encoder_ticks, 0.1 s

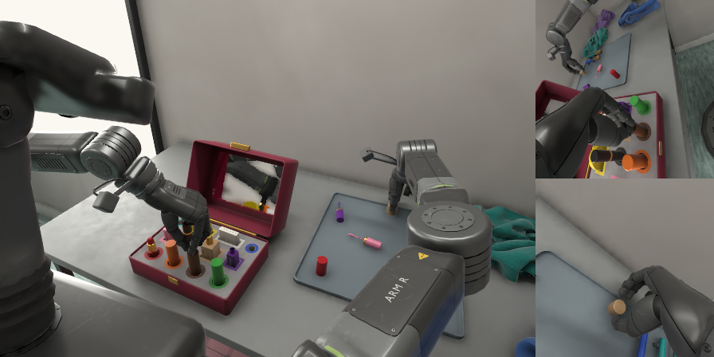R joints 109 30 -108 40 95 -49 16, 775 -333 40, 0 0 -100, 100 -5 0, 37, tips 15 21 125, 23 72 125, 6 73 125, -10 40 66, -21 39 60. L joints 111 45 -80 131 91 -63 23, 377 43 117, 0 0 -100, -39 92 0, 0, tips 15 -42 124, 23 -50 125, 6 -50 125, -10 -41 61, -22 -40 55. Torso joints 145. Base. Camera -7 -254 559, 80 29 -53, 34 -94 0
3293,2388,822,2506,3133,1493,2227,37,15,21,125,23,72,125,6,73,125,-10,40,66,-21,39,60,3309,2564,1136,3542,3082,1327,2308,0,15,-42,124,23,-50,125,6,-50,125,-10,-41,61,-22,-40,55,145,0,0,2048

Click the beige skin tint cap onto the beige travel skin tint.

3280,2391,822,2511,3126,1507,2234,37,15,21,125,23,72,125,6,72,125,-10,40,66,-21,39,60,3298,2567,1129,3548,3065,1334,2310,0,15,-45,123,23,-48,125,6,-48,124,-10,-41,60,-21,-40,55,145,0,0,2048
